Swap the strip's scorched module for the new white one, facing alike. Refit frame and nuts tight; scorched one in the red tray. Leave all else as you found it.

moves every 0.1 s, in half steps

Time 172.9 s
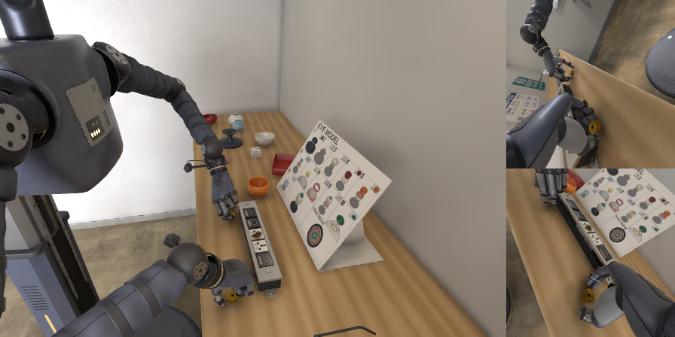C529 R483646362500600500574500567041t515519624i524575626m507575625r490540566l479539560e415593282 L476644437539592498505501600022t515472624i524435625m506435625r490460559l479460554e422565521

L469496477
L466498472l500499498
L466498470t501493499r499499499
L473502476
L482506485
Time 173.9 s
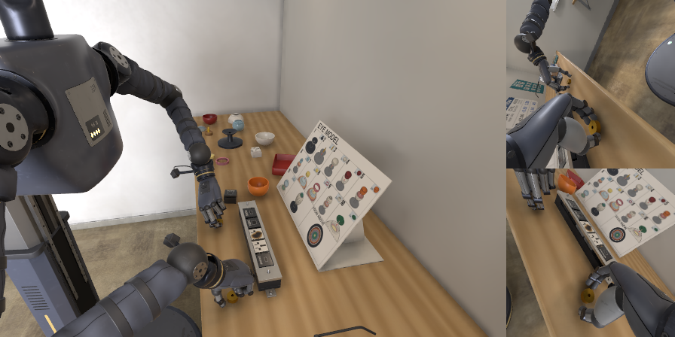C529 R483646362500600500574500567041t515519624i524575626m507575625r490540566l479539560e415593282 L468646429539592498505501600022t515472624i524435625m506435625r490458556l478459551e418570519

R500496500
R500490500 L500502500t500497499i500501499m500502499
R500482500 Lt500501500i500499500m500499500
R500474500 Lt500502500i500498500m500498500
R500464500 Lt500503500i500497500m500497500
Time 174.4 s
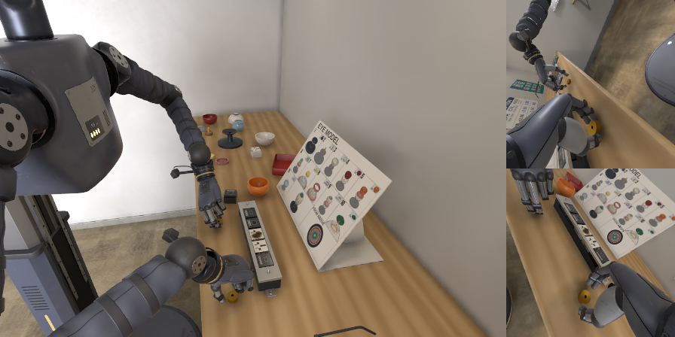C529 R483642362500600500574500567041t515519624i524575626m507575625r490540566l479539560e416593282 L468646429539592498505501600025t515474624i524434625m506433625r490458556l478459551e418570519

R500456502t500496500i500504499m500504500 L500498500t500504500i500495500m500496500
R501454506500502500500t500487500i500512499m500513500 L500490500t500508500i500490500m500492500r500501502l500501502
R504454513500506500500t500484500i500515500m500515500 L500480500m500493500r500501504l500501504
R510462528500510500500 L500466500r500501503l500501503
R516474543500514500500 L502454502r500501506l501502503
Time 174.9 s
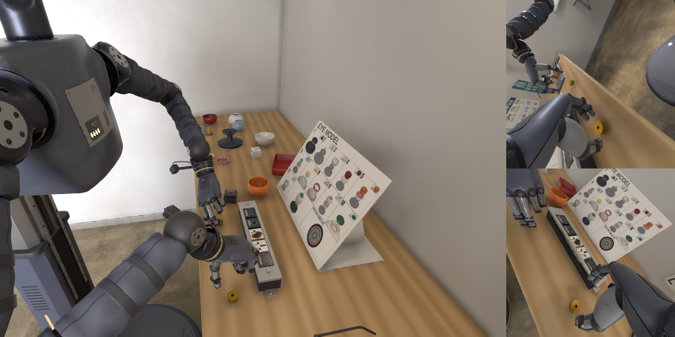C529 R484631366500600500577500563071t515503624i524590626m507590625r490540566l479539560e420593284 L468640429539592498505501600042t515482624i524424625m506425625r490459560l478460555e418568520

R519486558500520500500i500502500 L503444505500498500500l501502503
R522494566500524500500 L502440510498492502500t500504500i500497500m500496500r500501505
R521498570500524500500 L507446521494480501500t500509500i500492500m500491500r500500502
R521500570500524500500 L511458534490468500500r500500502l500500501
R523500572500524500500 L515472545486456502500
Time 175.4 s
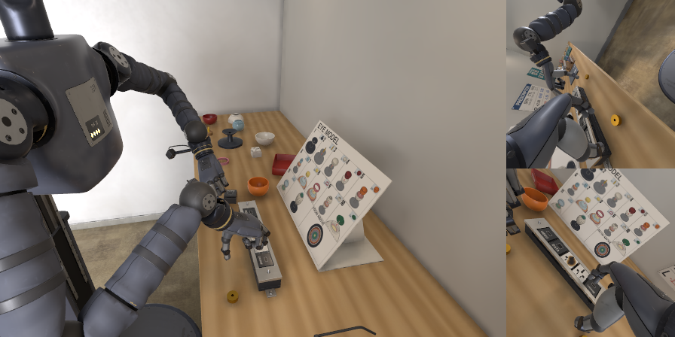C529 R490629384500600500589500545074t515502624i524591626m507590625r490540566l479539560e427605305 L470627435539592500486506599058t514490624i524417625m506416625r490460566l479462558e413561525

R523500570500524500500 L520486556486448502500l500499501
R523498570498524500500 L521492560484446501500
R522500568498524500500e532504578 L521494560484444501500l501499501
R521502562500522498500e539494559 L521494560484442501500
R518506553500518498500e529494549 L521494558484442501500
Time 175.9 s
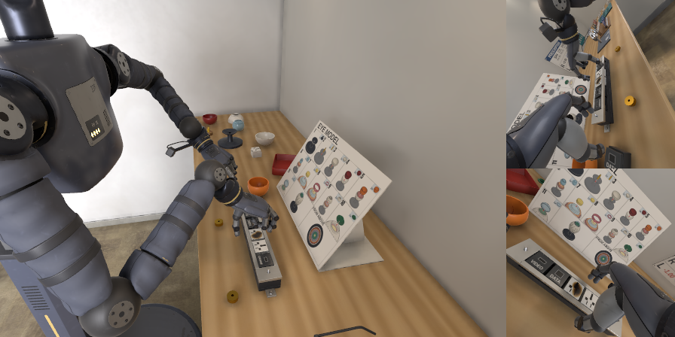C529 R497630402500600500597500525074t515502624i524591626m507590625r490540566l479539560e435608327 L475625452535593505439519577060t515491624i524416625m506416625r490460566l479461559e401555528

R514512539500512500500 L521492558484444501500
R508518524500508500500 L521492558484444501500
R504520511 L518494553484450501500
R499520504 L515496545486458502500
R500514500 L511496530492468501500
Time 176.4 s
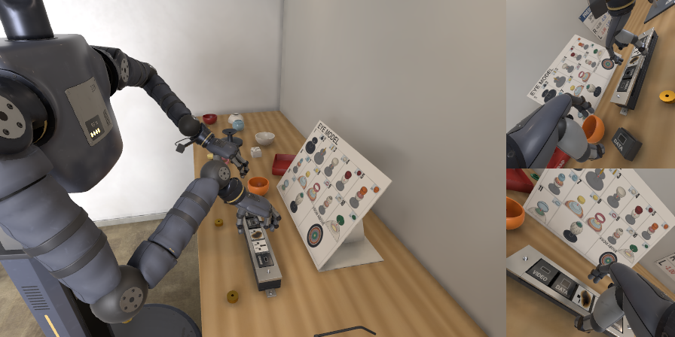C529 R498634407500600500598500520074t515502624i524591626m507590625r490540566l479539560e436608334 L480623466531595506412526539060t515491624i524416625m506416625r490460566l479461559e395552529

R500510498 L507496517496480501500
L505498509498490500500
hold
L500500500500500500500
L498500498
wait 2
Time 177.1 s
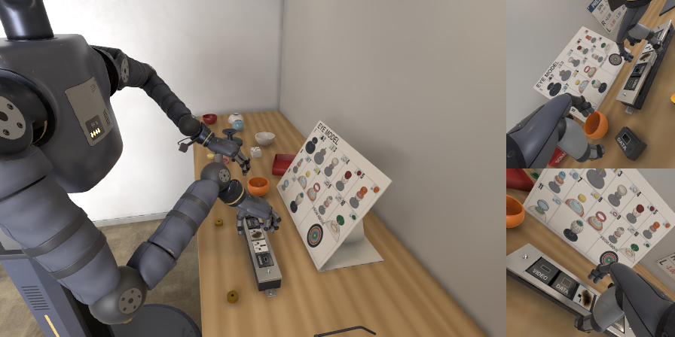C529 R498635407500600500598500520074t515502624i524591626m507590625r490540566l479539560e436608334 L481623468531595507409527533060t515491624i524416625m506416625r490460566l479461559e394553529

hold
L498500498
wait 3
R500504500
R500508500
R498514500
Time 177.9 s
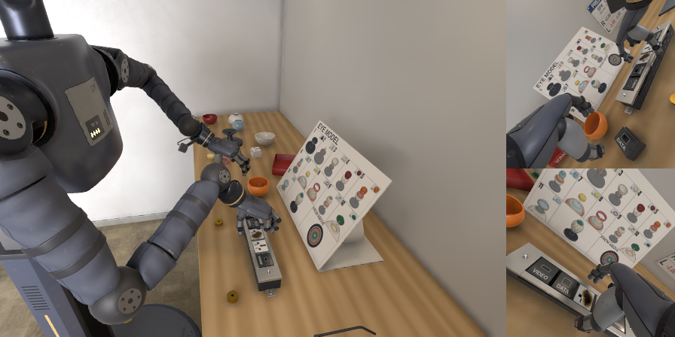C529 R498636407500600500598500520074t515502624i524591626m507590625r490540566l479539560e436608334 L481623467531595507409527533060t515491624i524416625m506416625r490460566l479461559e394553529

R498516500500502500500t500506500i500497500m500496500
R498516500t500513500i500489500m500488500 L500500500
R500510500t500513500i500489500m500488500
R500504500t500512500i500489500m500488500
Rt500499500i500496500m500499500
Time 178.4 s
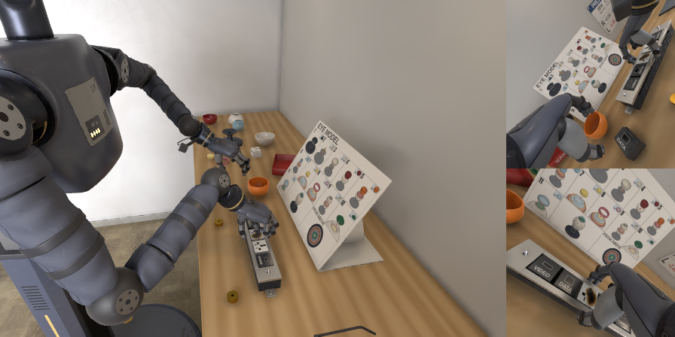C529 R498639407500600500598500519055t515511624i524581626m507581626r490540566l479539560e434609333 L481623467531595507409527533060t515491624i524416625m506416625r490460566l479461559e394553529

Rt500509500m499497499r500500499l500500499
Rt501518498i499494499m499493498r500500497l501500497
Rt501525496i499491499m499489497
Ri499490499r500500497
R500498498t502524495i499488498m500487497r500500497l501500497
R500494498t502524496
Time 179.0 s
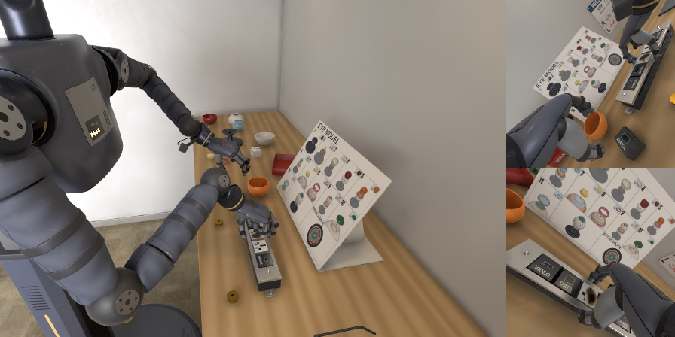C529 R498639407500600500598500519052t515514624i523581625m506581625r490540561l479539555e434609333 L481623467531595507409527533060t515491624i524416625m506416625r490460566l479461559e394553529

R500490500r500500497
R500484500i499488499r500500497l500500498
R500482500
R500482500
R500484500r500501498l500501499
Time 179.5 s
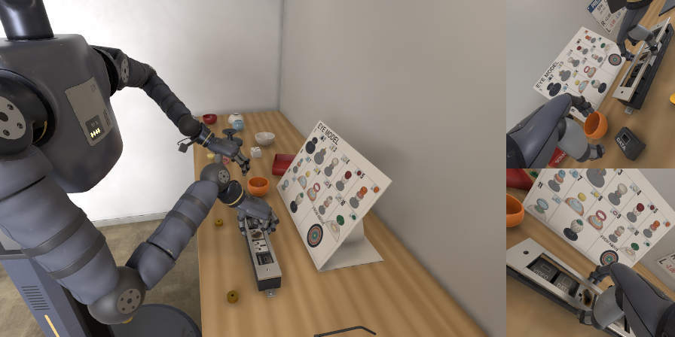C529 R498635407500600500598500519053t515513624i523581625m506581625r491540558l479539553e435608334 L481623467531595507410527533060t515491624i524416625m506416625r490460566l479461559e394553529

R500484500
R500486500
R500490500r499501499l500501499
L500500500
hold
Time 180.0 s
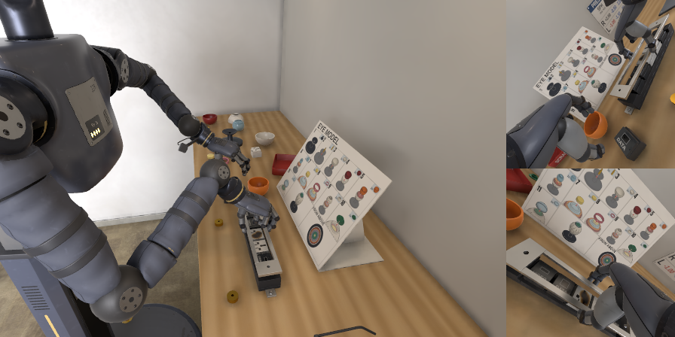C529 R498633407500600500598500519053t515513624i523581625m506581625r490541556l478541551e436608334 L481623467531595507409527533060t515491624i524416625m506416625r490460566l479461559e394553529

Rr500502499l500501499
hold
R498496500
R498492500
R500488500
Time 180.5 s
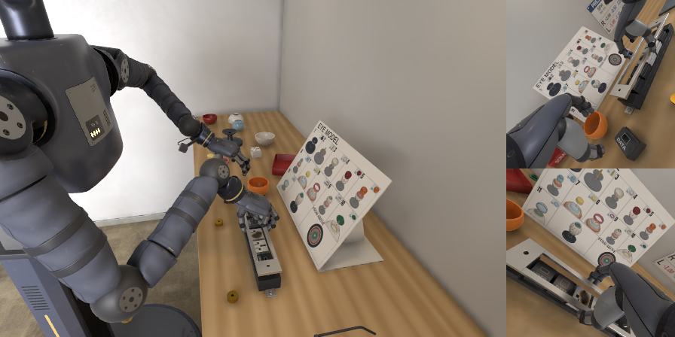C529 R498632407500600500598500519053t515513624i523581625m506581625r490543556l478542551e436608334 L481623467531595507409527533060t515491624i524416625m506416625r490460566l479461559e394553529

R499480494
R499472482
R498470459
R495472439e498496447 L501500496
R493476418 L502500486500498502500
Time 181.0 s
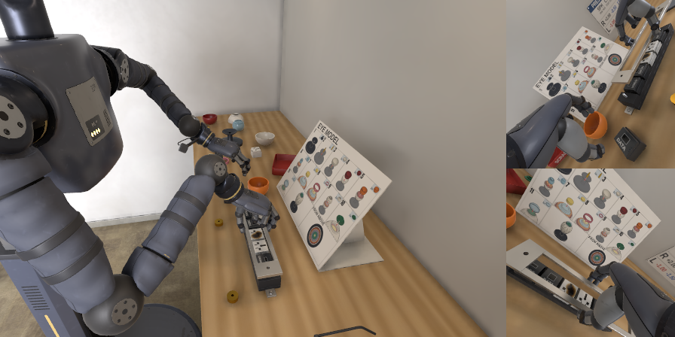C529 R497625397500600500598500519053t515513624i523581625m506581625r490543556l478542551e436608328 L481623467530595507409527533060t515491624i524416625m506416625r490460566l479461559e394554529

R493480404 L506498473497494504500
R491482399 L516498452497488506500
R493482400 L523500431496482510500
R493484400 L528500411494478511500
R494484398e470470408 L530500399494476513500e567630409
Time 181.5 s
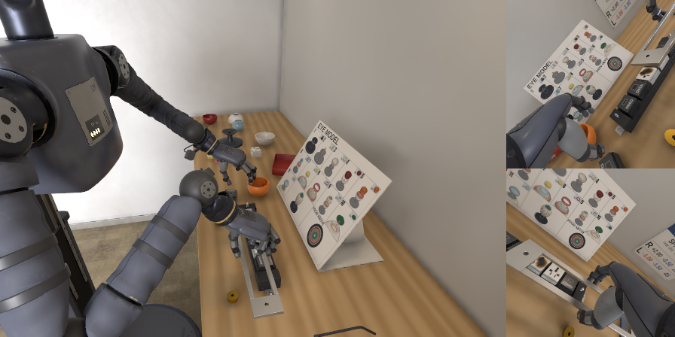C529 R495621370500600500598500519053t515513624i523581625m506581625r490543556l478542551e429604306 L486623450522597506404520518060t515491624i524416625m506416625r490460566l479461559e401577518

R494482398 L530502395494474515500e579618393
R493482400 L532500396494474513500
R492484410 L532500398492476513500
R494486424 L530500397492476513500
R496490447 L530504401494476513500
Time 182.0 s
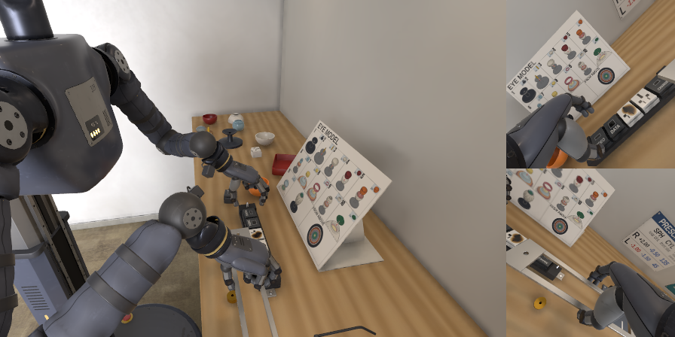C529 R493617346500600500598500519052t515513624i523581625m506581625r490543556l478542551e419594284 L494624421507600503400508494060t515491624i524416625m506416625r490460566l479461559e421602486

R497494467 L528506409494476513500e558526388
R500496486 L522516426495482509500e540514415
L516526448497488506500e519508442
R500498502 L508536473497492504500e503508470
Rt500524496 L502536490
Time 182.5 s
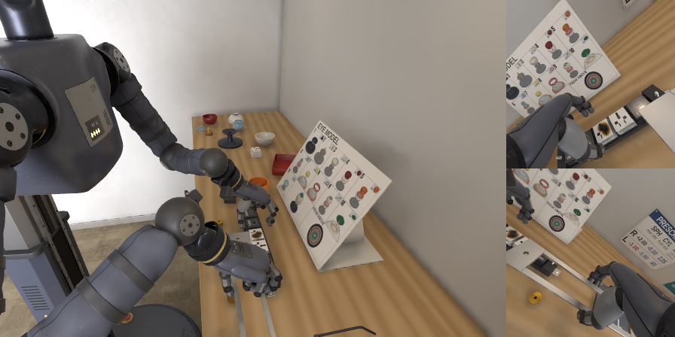C529 R493617343500600500598500519053t515513624i523581625m506581625r490543556l478542551e417591280 L498630407500600500402500480060t515491624i524416625m506416625r490460566l479461559e430606465

L498530500
L500518500
L500510500
hold
hold
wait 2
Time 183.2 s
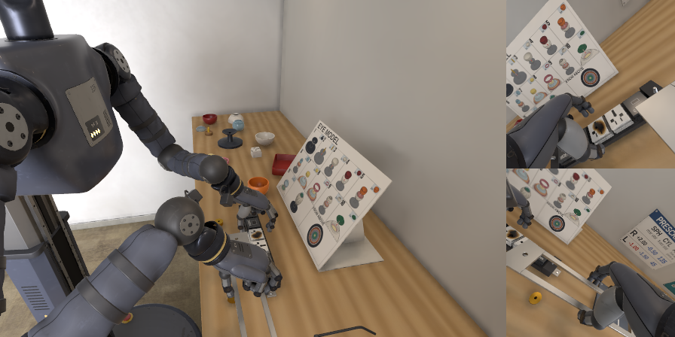C529 R493616343500600500598500519052t514513624i523581625m506581625r490543556l478542551e417591280 L498634406500600500402500481060t515491624i524416625m506416625r490460566l479461559e428607466

hold
L500498502
hold
Rt502524496
L500500502
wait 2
L500504500
L500512500
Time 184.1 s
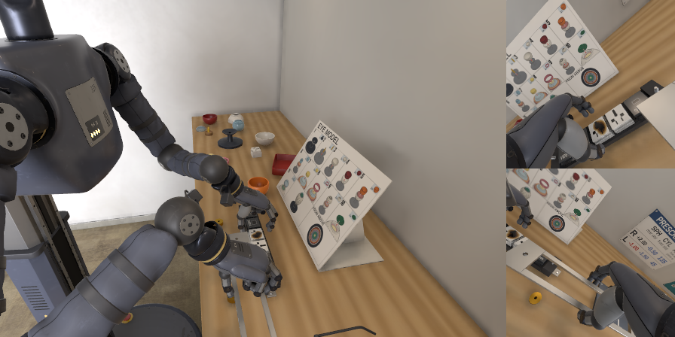C529 R493616343500600500598500519052t515513624i523581625m506581625r490543556l478542551e417591280 L498634407500600500402500481060t515491624i524416625m506416625r490460566l479461559e428607466

L500520500
L500524500
L500524500
L500520500t500496500i500505500m500504500
L500512500t500488500i500513500m500512500
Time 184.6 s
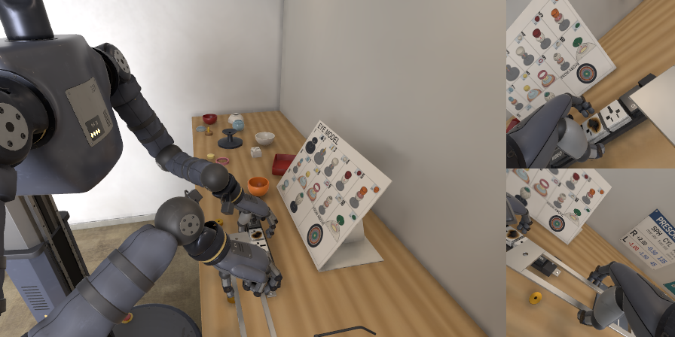C529 R493616343500600500598500519052t515513624i523581625m506581625r490543556l478542551e417591280 L498640407500600500402500481056t515489624i524419625m506418625r490460566l479461559e426608466

L500508500t500488500m500512500
Lt500489500i500512500m500512500
Lt500501500i500499500m500504500
Lt501490498i499504499m500503498r500500498l500500499
Lt502479495i498509498m500508497r500500497l500500497
Lt503471492i498513497m499512496
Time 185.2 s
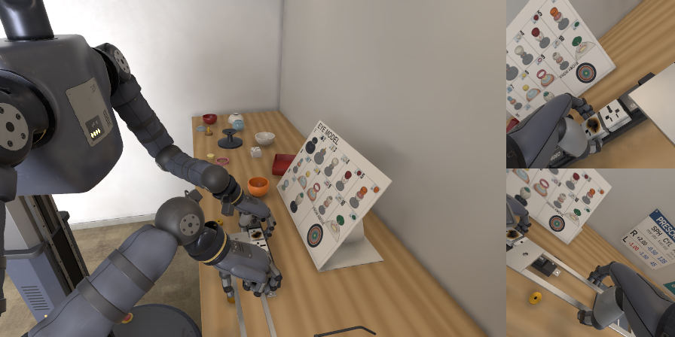C529 R493616343500600500598500519052t515513624i523581625m506581625r490543556l478542551e417591280 L498641407500600500402500481039t515481624i524427625m506427625r490460565l479461558e426608466

Rt503524496 Lt502473493r500500497l501500497
L500498500t502472493i499516497m499515496r500500497
L500492500r500500497l501499498
L500486500r500500497l500500498
L500480500
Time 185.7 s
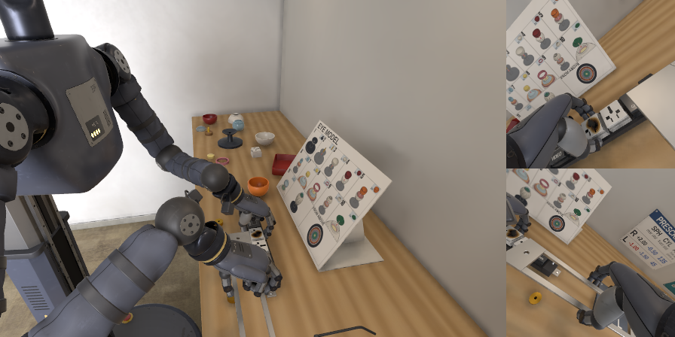C529 R493617343500600500598500519053t516513624i523581625m506581625r490543556l478542551e417591280 L498639407500600500402500481038t514481624i524427625m506427625r490460561l479460554e426608466

L498472500t503472492r500499497l500500498
L498466500
L500470500
L500478500r500499498l500499499
L500488500
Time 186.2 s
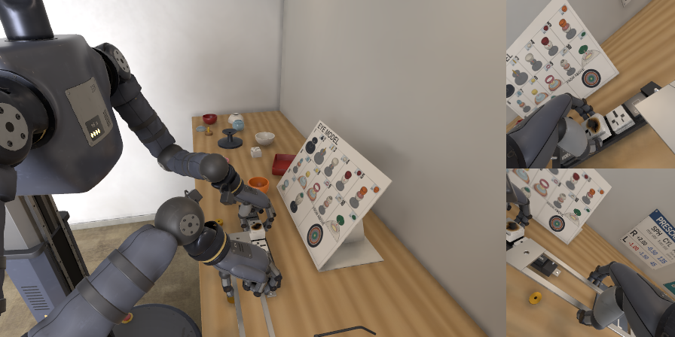C529 R493616343500600500598500519053t516513624i523581625m506581625r490543556l478542551e417591280 L498632407500600500402500481038t515481624i524428625m506427625r490459557l479460552e428607465

hold
Rt500524496m500488498 Lm500514495r499499499l500499499
hold
hold
L500492500
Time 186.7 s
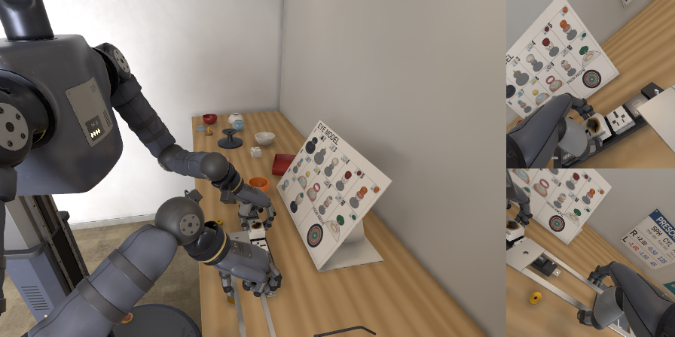C529 R493616343500600500598500519053t515513624i523581625m507581626r490543556l478542551e417591280 L498632407500600500402500481038t515481624i524428625m506427625r490458556l478458551e428607465

L502484502e509494505
L508470511499498496500
L516460525498496490500
L523456544495492483500
L529458561494490477500
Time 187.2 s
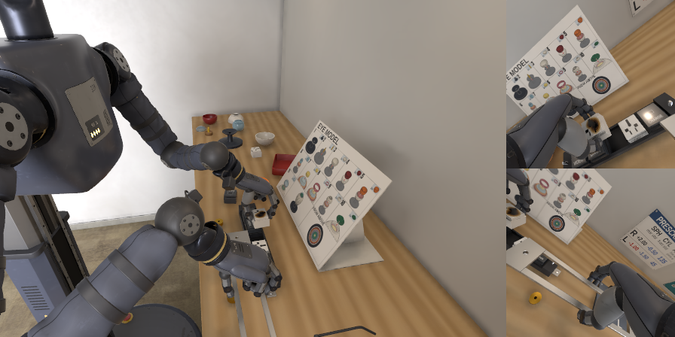C529 R493617343500600500598500519053t515513624i523581625m507581626r490543556l478542551e417591280 L502623412507600498403507477038t515481624i524428625m506427625r490458556l478458551e429606469

L527470575493488469500
L524482583491486464500e450492571
L514494589494484461500e438490573
L510500593496482461500e431488566
L508504590498482463500
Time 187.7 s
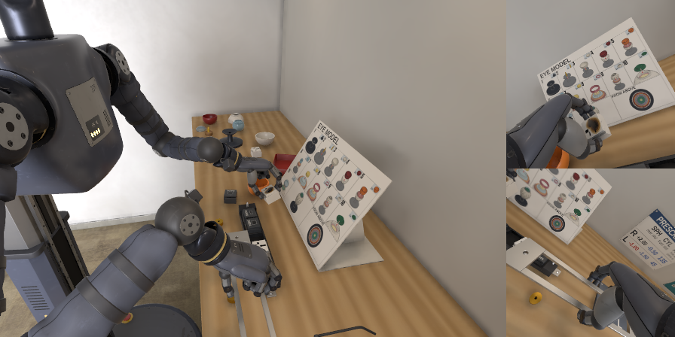C529 R493616343500600500598500519053t515513624i523581625m507581626r490543556l478542551e417591280 L509619434540592495414535463038t515481624i524428625m506427625r490458556l478458551e416603487

L511502587499480467500
L509502586501482478500
L506502590504484486500e472480538
L500500593507486495500e476472547
L495500596508490499500e478464551
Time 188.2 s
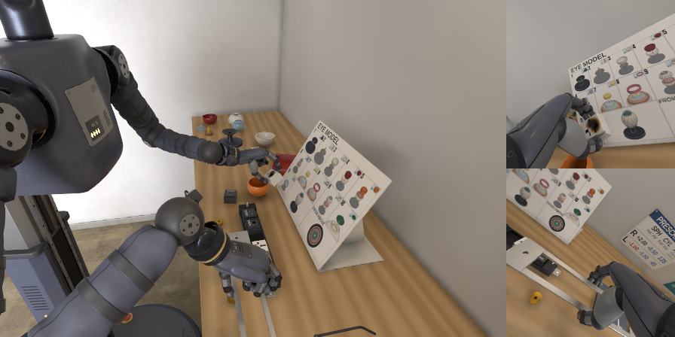C529 R493617343500600500598500519053t515513624i523581625m507581626r490543556l478542551e417591280 L511619459556583504428551452038t515481624i524428625m506427625r490458556l478458551e405598498

L493498600512492502500e478458553
L491500600512492504500e478454551
Rt502524495 L491500600511492506500
L491500600511494506500
L495498594511492506500
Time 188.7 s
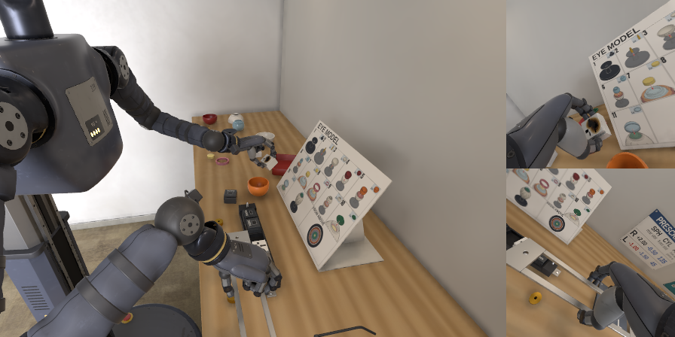C529 R493616343500600500598500519052t515513624i523581625m507581626r490543556l478542551e417591280 L509619486552584517430553453038t515481624i524428625m506427625r490458556l478458551e399586512

L503498587507492507500e497460534
L517498573500490512500e516468525
L535496562491486519500
L552496555484482528500
L565498551479482533500
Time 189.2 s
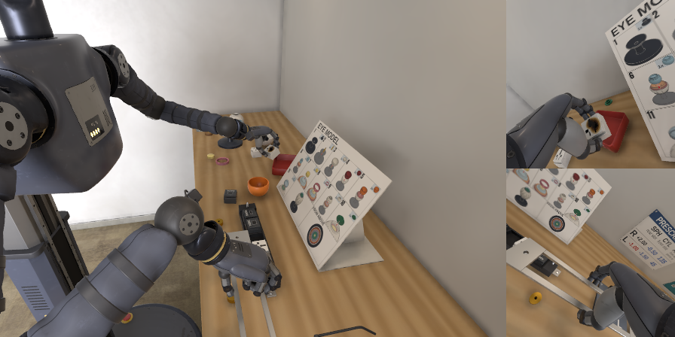C529 R493616343500600500598500519052t515513624i523581625m507581626r490543556l478542551e417591280 L516619506537591518428540443038t515481624i524428625m506427625r490458556l478458551e406579516

L569504553476482537500
L564512559476482537500
L554526555481486533500
L543536547486488526500
L529542533491492517500
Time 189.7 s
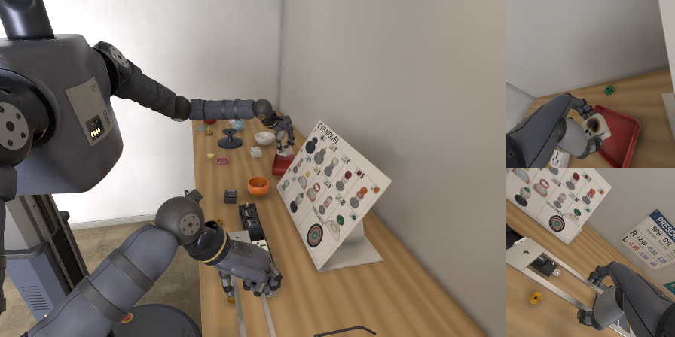C529 R493616343500600500598500519052t515513624i523581625m507581626r490543556l478542551e417591280 L531625520505600503430505429038t515481624i524428625m506427625r490458556l478458551e430579509

L517540521495494509500
L506530511
L499518504
hold
hold
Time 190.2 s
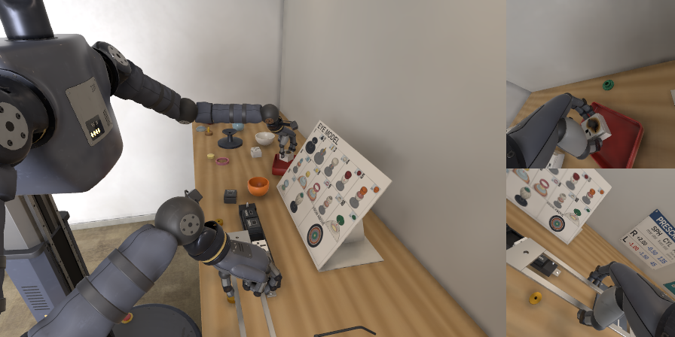C529 R493616343500600500598500519052t515513624i523581625m507581626r490543556l478542551e417591280 L533632522500600500432500427038t515481624i524428625m506427625r490458556l478458551e434580506

hold
L500506500
L500516498
L500530498
L498538498
